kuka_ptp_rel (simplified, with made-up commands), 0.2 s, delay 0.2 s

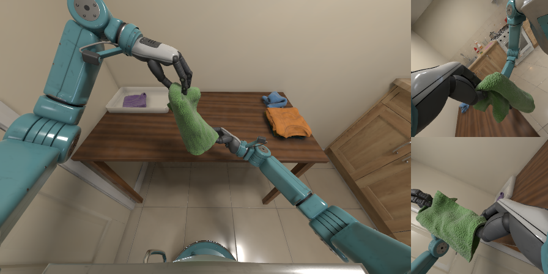R joints 30 21 -37 82 140 -46 0, 474 1 985, -35 86 36, 91 40 -7, 0, tips 16 42 123, 21 55 125, 4 55 124. L joints 78 23 -33 83 103 -93 -39, 497 70 1153, -3 -34 -94, 10 94 -34, 1, tips 17 -41 123, 21 -59 126, 4 -55 124. Torso joints 299. Base. Head 0 49. Camera 150 0 1352, 66 0 -75, 0 -100 0

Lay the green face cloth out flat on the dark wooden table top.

R: PTP_REL {A1 4.36, A2 2.95, A3 -1.92, A4 -0.33, A5 -3.15, A6 -3.13, A7 1.47}
L: PTP_REL {A1 -2.12, A2 1.53, A3 0.13, A4 3.40, A5 -2.05, A6 2.53, A7 2.71}
L: GRIP(0.0)
L: SET_index({index_x -0.5, index_y 1.0, index_z -0.5})
